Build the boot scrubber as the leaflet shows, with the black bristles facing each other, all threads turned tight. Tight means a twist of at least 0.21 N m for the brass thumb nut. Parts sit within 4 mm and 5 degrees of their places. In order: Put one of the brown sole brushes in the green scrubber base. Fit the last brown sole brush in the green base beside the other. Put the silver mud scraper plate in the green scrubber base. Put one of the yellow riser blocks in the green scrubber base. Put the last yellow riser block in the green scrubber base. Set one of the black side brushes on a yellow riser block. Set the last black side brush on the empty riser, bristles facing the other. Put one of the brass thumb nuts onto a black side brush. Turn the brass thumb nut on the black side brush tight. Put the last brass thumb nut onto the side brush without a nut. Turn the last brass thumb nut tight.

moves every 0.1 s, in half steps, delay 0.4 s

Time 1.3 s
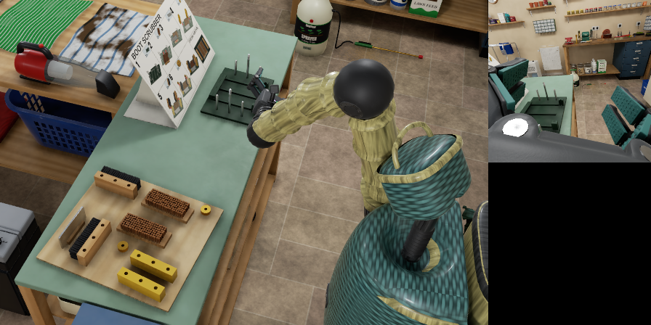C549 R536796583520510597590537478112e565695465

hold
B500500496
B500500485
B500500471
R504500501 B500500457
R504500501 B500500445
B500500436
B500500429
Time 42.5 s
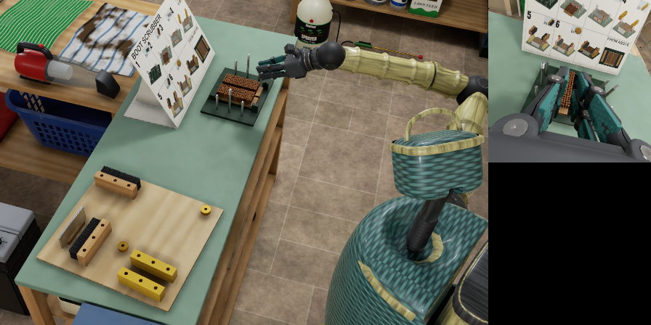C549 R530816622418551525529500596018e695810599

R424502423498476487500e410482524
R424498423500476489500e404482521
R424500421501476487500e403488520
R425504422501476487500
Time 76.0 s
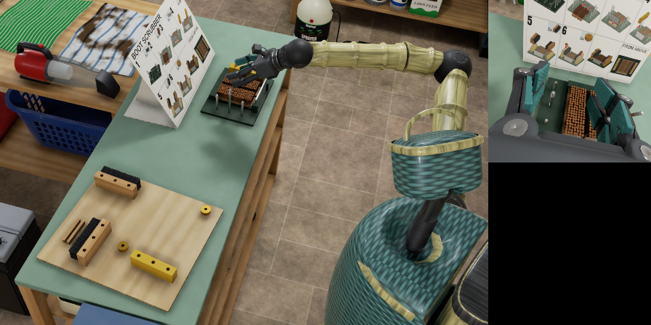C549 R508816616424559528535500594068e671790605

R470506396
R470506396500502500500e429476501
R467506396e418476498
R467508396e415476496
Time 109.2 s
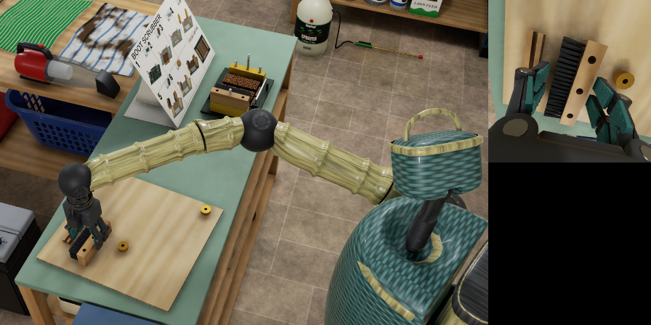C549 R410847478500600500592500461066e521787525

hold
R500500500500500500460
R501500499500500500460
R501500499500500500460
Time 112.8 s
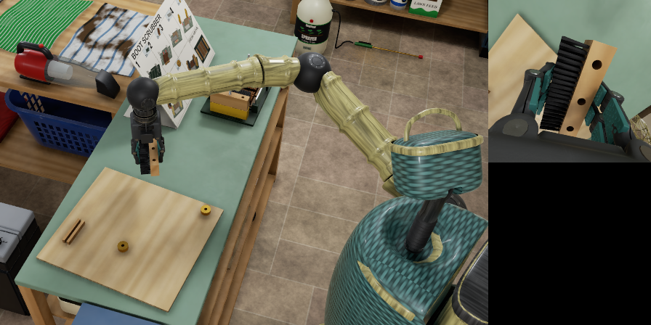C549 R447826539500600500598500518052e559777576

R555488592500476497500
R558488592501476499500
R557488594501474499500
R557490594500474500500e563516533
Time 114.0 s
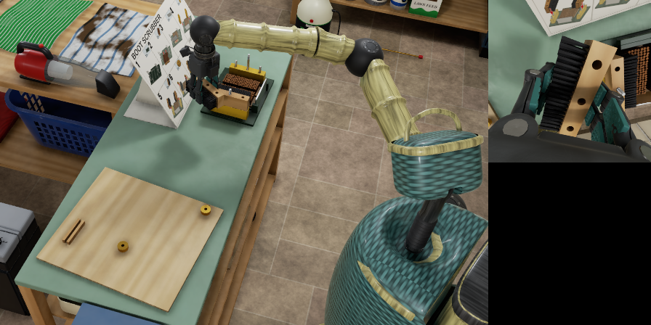C549 R486819603500600500572500570052e604781602

R557496591503474500500
R558496592503474500500
R557498591500476500500
R554498588500476500500
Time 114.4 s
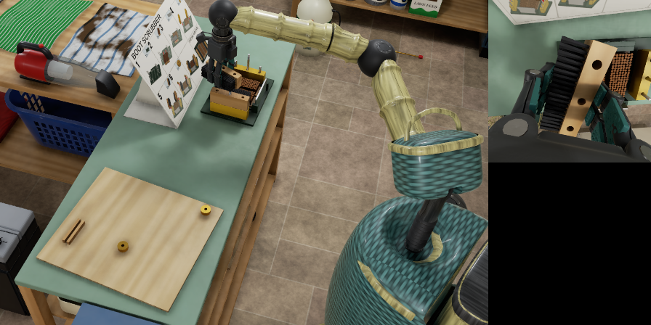C549 R497819622500600500559500581052e612784605

R546498578503478500500
R541498564503482500500e514510505
R525506541501490499500
R512514522501494499500
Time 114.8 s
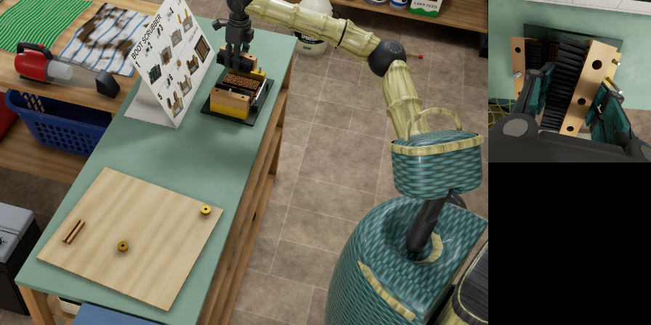C549 R511819644499600499540501591052e622786607

R504510507
R501502499
hold
hold
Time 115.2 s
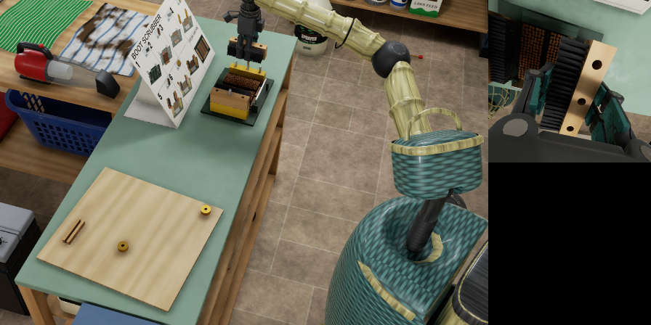C549 R517820654500600500532500595052e625788608

hold
hold
hold
R499498496
hold
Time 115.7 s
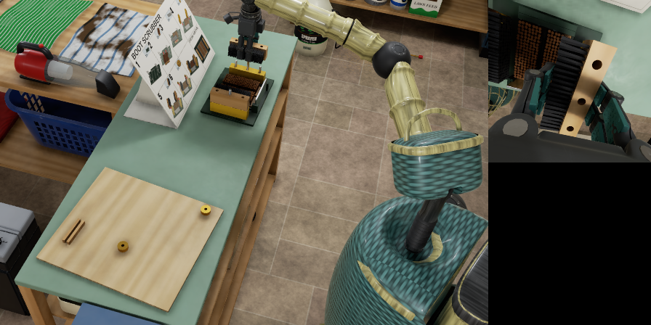C549 R517821655500600501531500595052e625788608

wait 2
R503500511
R505502521
R503508517
R502510507500500500500
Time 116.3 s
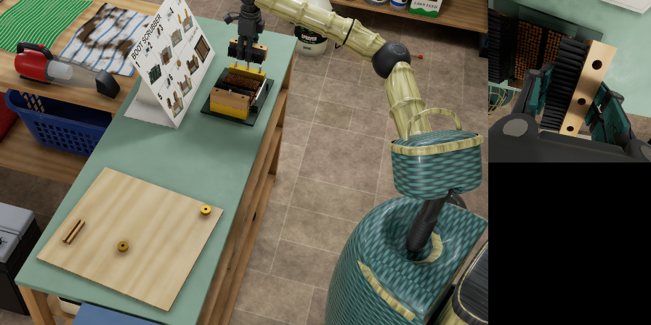C549 R517821655500600501531500595052e625788608

R500510500
R501508499
R500508497
R499506499
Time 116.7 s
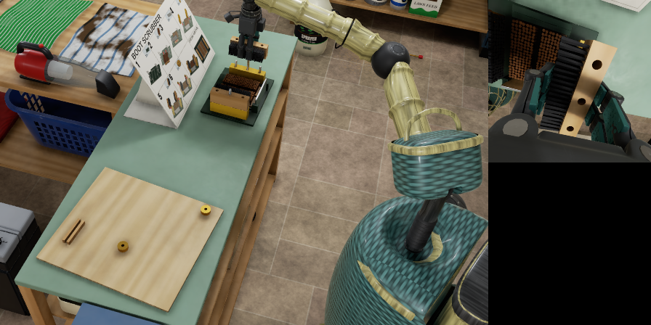C549 R518823658500600500531500595052e624789608

R499504499
hold
hold
R500512497500500500504
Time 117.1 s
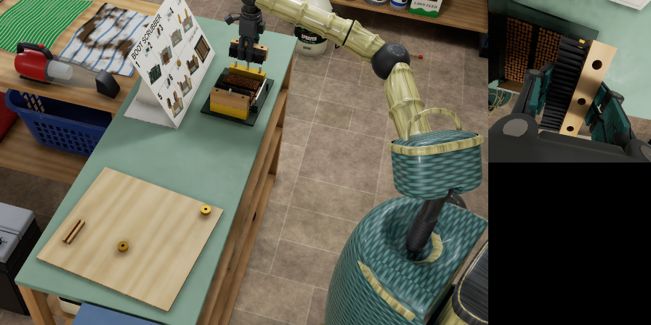C549 R518825658500600501531500595052e625790608

R500526497
R500534497
R499532499
R499530499
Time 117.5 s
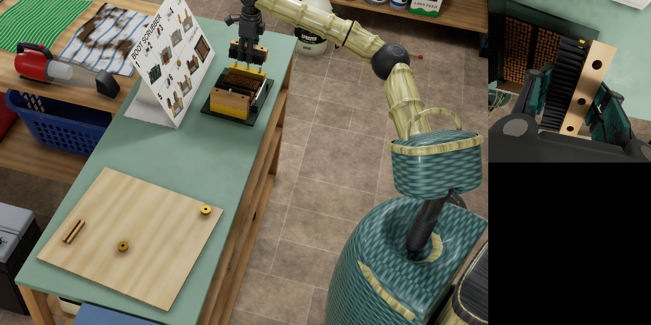C549 R518826658500600500531500595052e625790608

R500524497
R500524497
R500526497
R497524497
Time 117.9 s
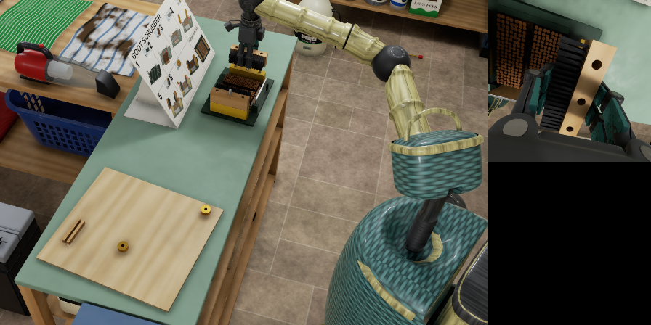C549 R518833658500600500531500595052e626793609

R497516497
R500508497
hold
hold
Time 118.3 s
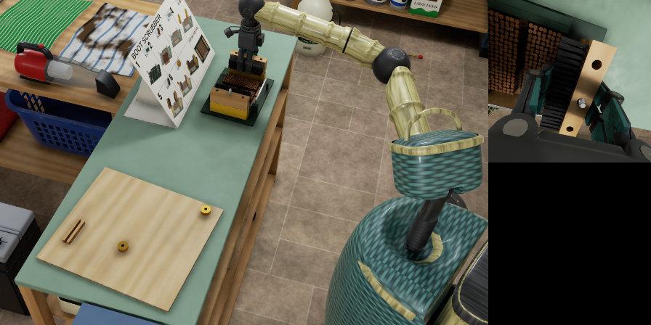C549 R518839658500600500531500595052e627795609

hold
R499498496500500500511
hold
hold
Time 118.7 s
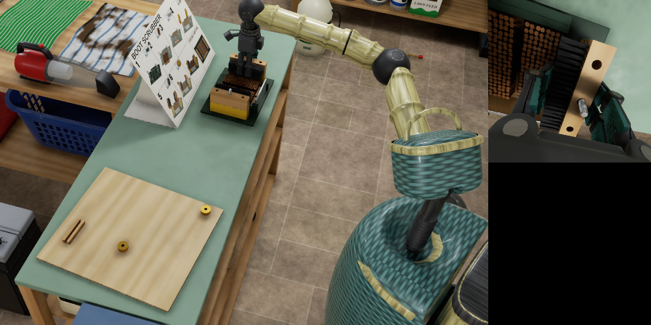C549 R518841658500600500531500595052e627796609

R500498500
R500490500
R500472500
R500448497
R500428497e491478494
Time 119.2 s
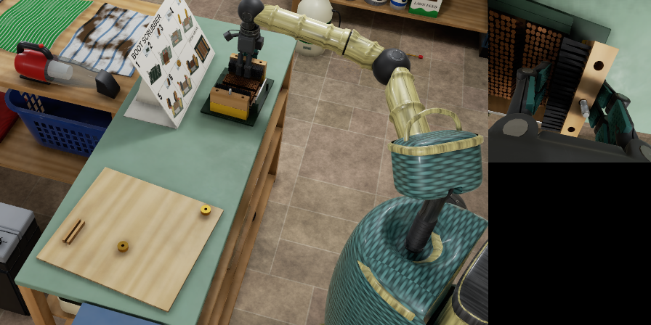C549 R518841658500600500531500595063e627796609

R497420492500498500500
R491426480500494500500
R481444462501486499507
R471470438501476499500
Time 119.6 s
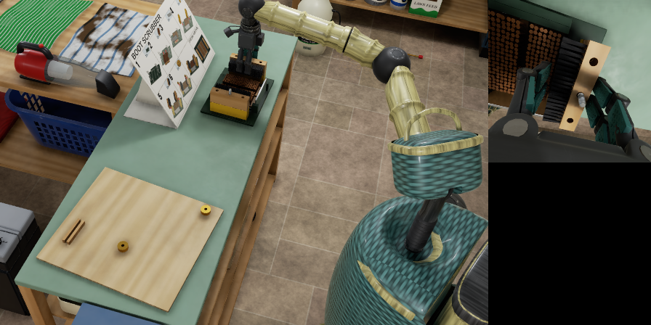C549 R518833658500600500531500595063e626792609

R462492419500468500500
R458498412500464500500
R456498407499464499500e480502497
R455500406499464499500
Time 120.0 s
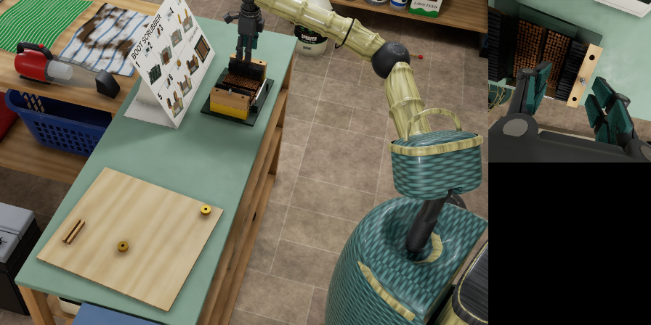C549 R515820652500600500524500597070e624787607

R456502407500462500500
R458500406500464500500
R458500406497464500500
R455500406497464500500e463500492
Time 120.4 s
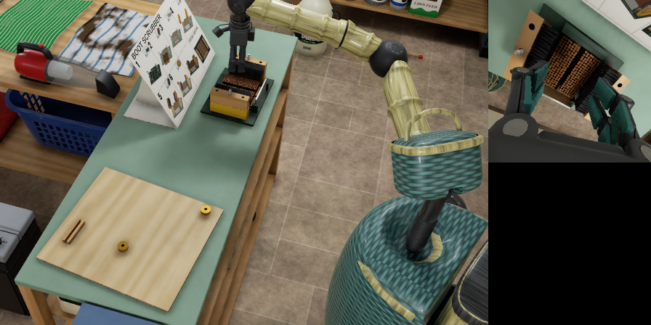C549 R506819633500600500498500600070e620787607

R456502407499464499500e459502491
R458502406500462500500e459502491
R456500407500464500500
R458502409500464500500
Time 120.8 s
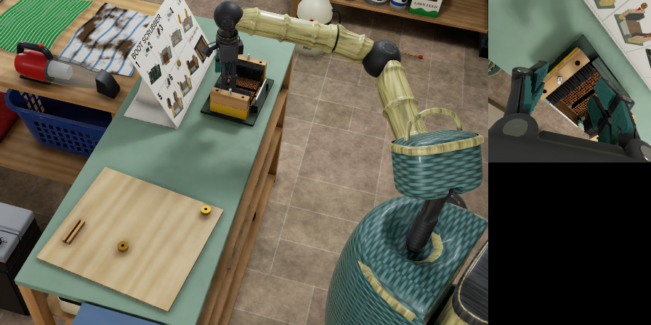C549 R498819616500600501474499596070e615785606

R456504407499464499500
R456506407499464499500
R456506407499464501500e447504482
R458506409499464501500e446508481
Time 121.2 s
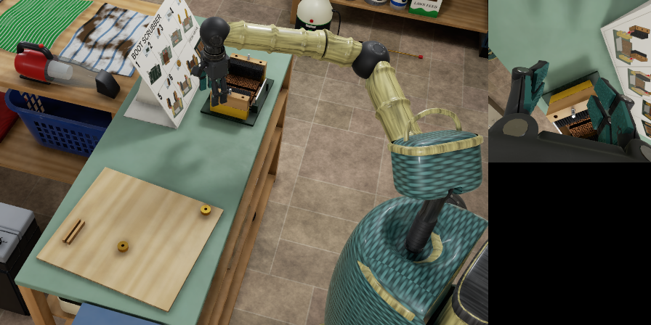C549 R489820596500600501448499586070e606785603

R458508409500464500500e442504477
R458510409500464500500e442502474
R456512407500464500500e440506473
R456512407500462500500e439502468
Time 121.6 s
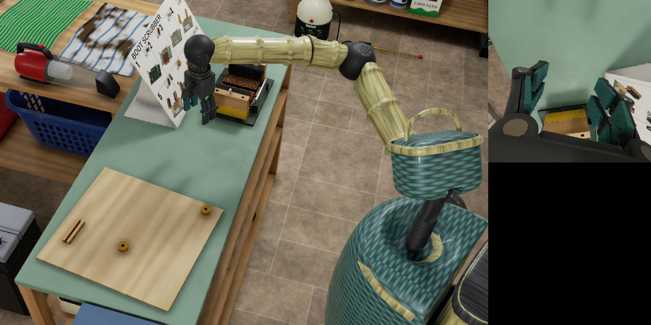C549 R479821575500600500427500568070e595784599

R456512407500462500500e439500466
R459512407499464501500e439506466
R458512406499464501500e437506461
R458512409500464500500e436506457
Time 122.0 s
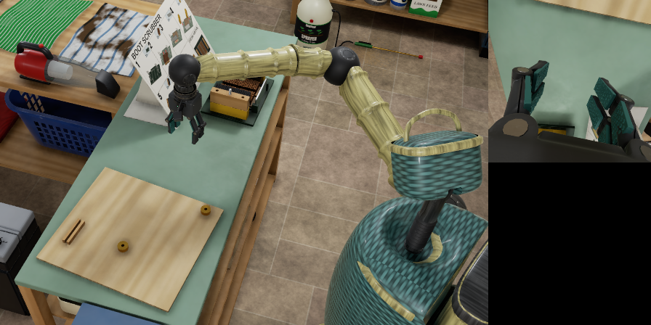C549 R469823553500600501409500542070e578785592

R456512407500464500500
R456512407500464500500
R458512409500464500500
R458512409500464500500
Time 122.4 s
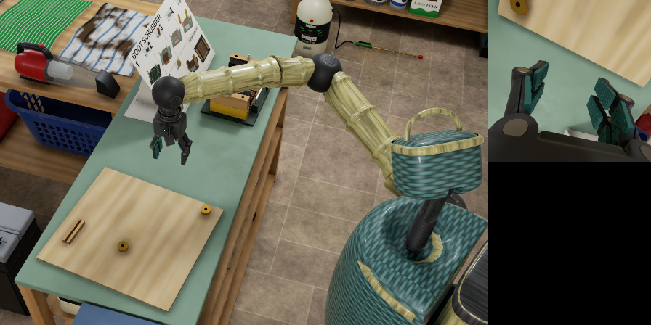C549 R460826533500600500401500516070e565786583

R458514406499464501500
R456514407499464501500e443512441
R458512409500462500500e440516436
R458510409500462500500
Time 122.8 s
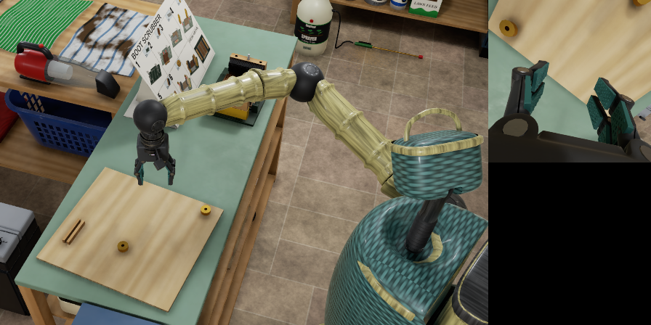C549 R451828516500600500400500492070e554786575

R460510412500466503500
R463512420500470503500
R471510435500474500500
R480506455500482500500
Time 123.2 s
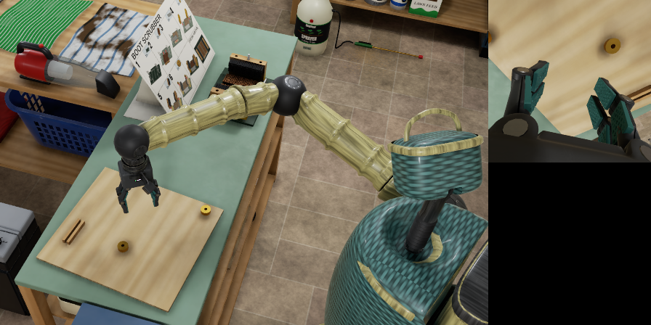C549 R442831496501600500407501464070e541789561

R490502476
R497500492500498503500
hold
hold
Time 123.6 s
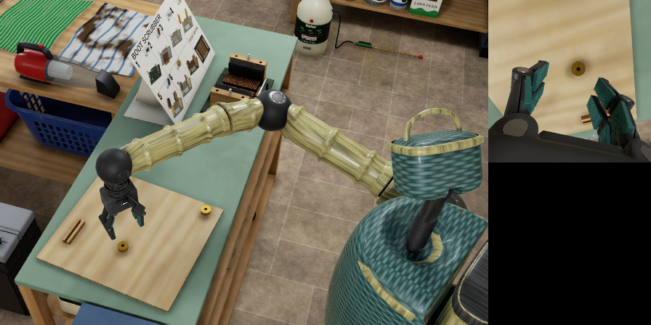C549 R433834477501600500418501442070e530790545

hold
hold
R500500503
hold
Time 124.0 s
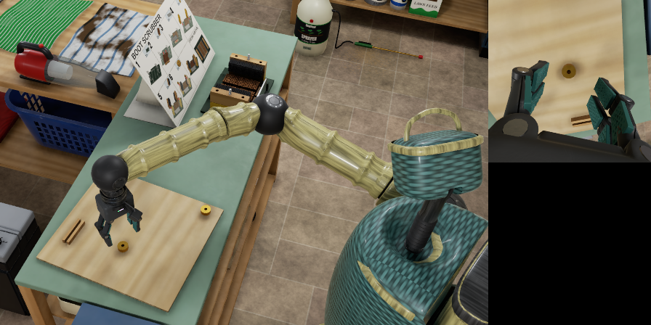C549 R433834475500600500420500441070e529790545

hold
hold
R501518499500498500472
R503538500
R501554501
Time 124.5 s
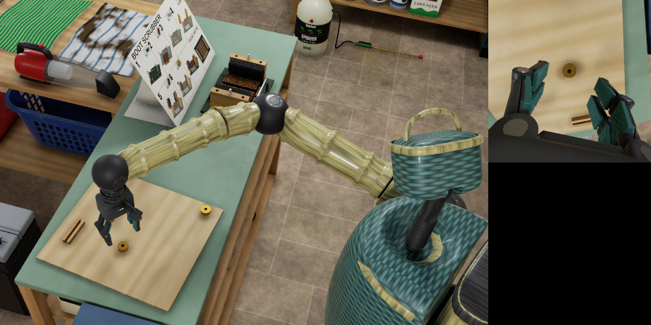C549 R433834476500600500420500441070e530790545

R500560503
R500554500
R500544500
R501530499
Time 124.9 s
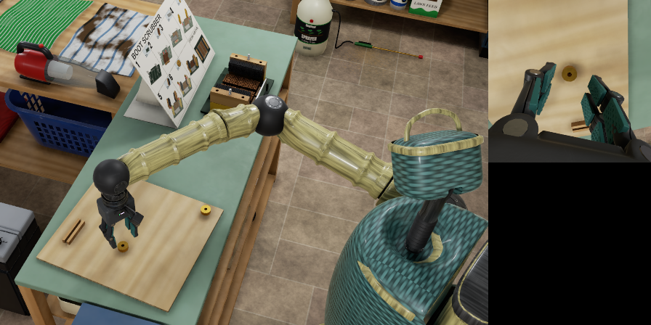C549 R433841476500600500420500440042e530793546

R501522499
R500512500
hold
hold
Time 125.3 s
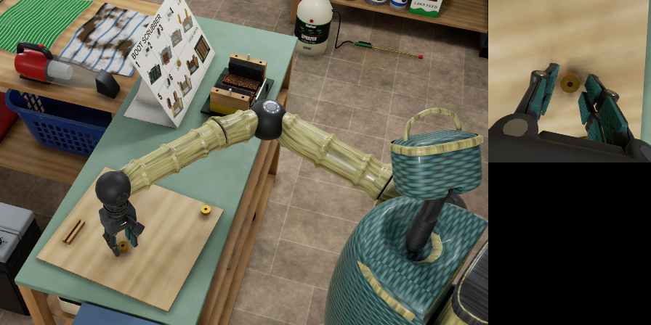C549 R433851476500600500420500440042e529798547

R501498499500500500460
R500498500500500500460
R500500500500500500460
hold
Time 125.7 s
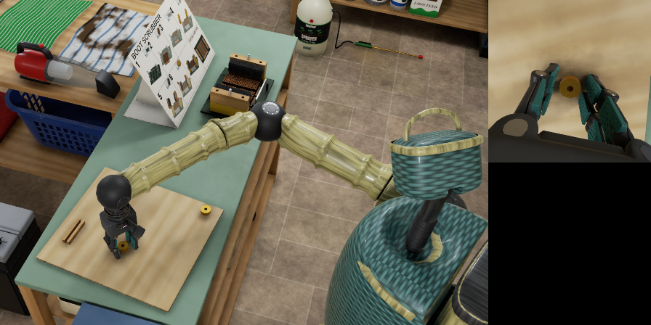C549 R433852476500600500420500440042e529799547

R501498499
R500488500
R500474500
R500460500e499490496
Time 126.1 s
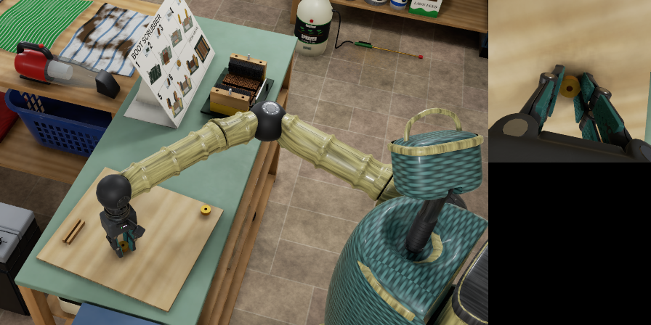C549 R433852476500600500420500440026e529799547

R501452499e501480496
R500446500e503470494
R500442500e500470492
R501456499
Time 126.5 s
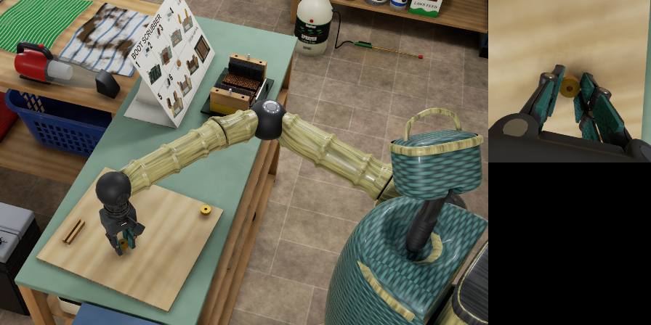C549 R433849476500600500420500440026e529798547

R500474500
R500488500
hold
hold
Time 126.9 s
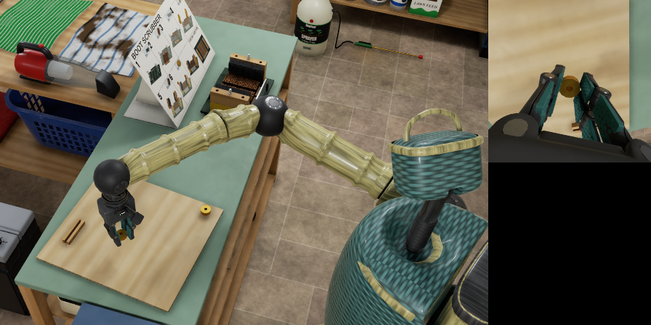C549 R433836476500600500420500440026e530792546

hold
R507496518500502500500
R519492541500504500500
R531488569499504499500
R541486590499504499500
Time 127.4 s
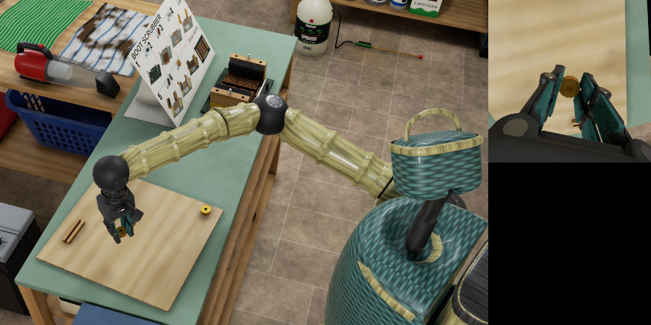C549 R433835476500600500420500440026e530791546

R545486600500506500500
R545486600500506500500
R545486600500506497500e558504567
R545486600500506497500
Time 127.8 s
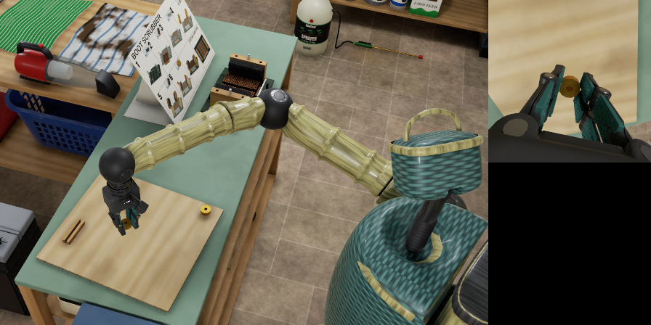C549 R437834484500600500419500442026e534790553

R544486601501506499500
R545484603501506499500
R547484601501506499500
R545486600500506500500e563504550
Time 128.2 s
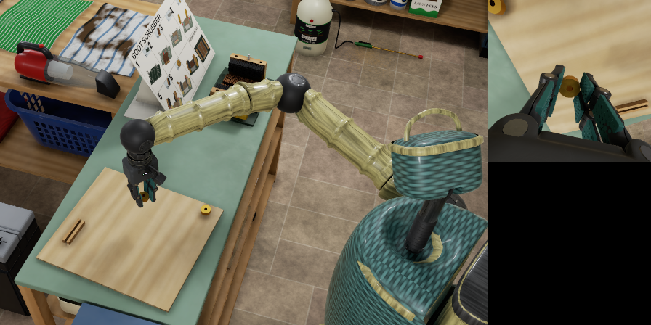C549 R446831506499600500416499445026e547790569

R544486598500506500500
R545486600501506499500
R545484600501508499500
R545484600e571470533
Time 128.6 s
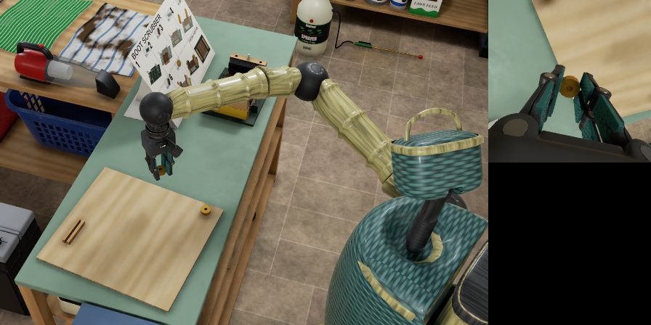C549 R458827531500600500414500449026e566790585

R545486600500506500500e570468529
R545484600500506500500e567486529
R544488601500506500500e560500527
R544490601501506499500e557504525
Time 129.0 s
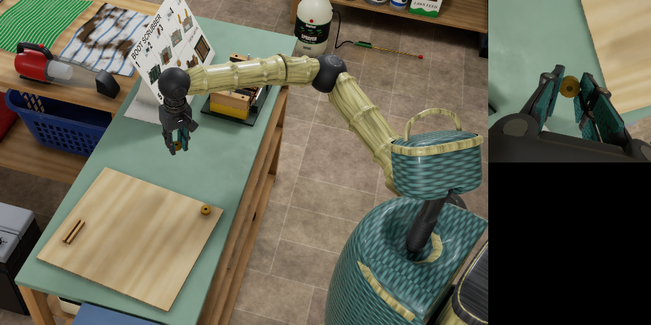C549 R466825550500600500412500453026e576789592

R545492600501506499500
R545492600501506499500
R545494600500506500500
R545496600500506500500
